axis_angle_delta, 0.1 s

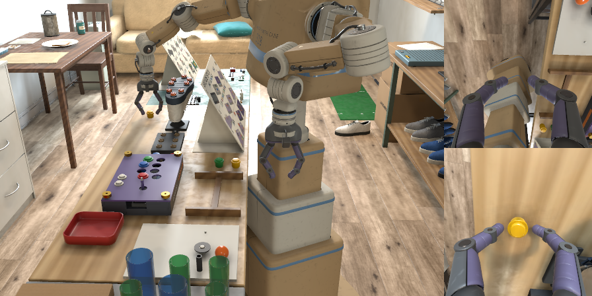R 367 -590 28, 0 0 -100, -95 32 0, 46, tips 0 -31 146, 0 31 147. L 246 367 162, 0 0 -100, 93 -37 0, 32, tips 0 24 146, 0 -24 147. Base. Camera 795 1312 749, -34 -84 -43, -92 38 -2

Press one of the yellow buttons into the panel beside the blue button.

right position: 0.1 0.0 0.0; gripper: 4.6; thumb: 0.0 0.0 0.0; index: 0.0 0.0 0.0
left position: 0.0 0.0 0.0; gripper: 3.2; index: 0.0 0.0 0.0
base: 0.0 0.0 0.0
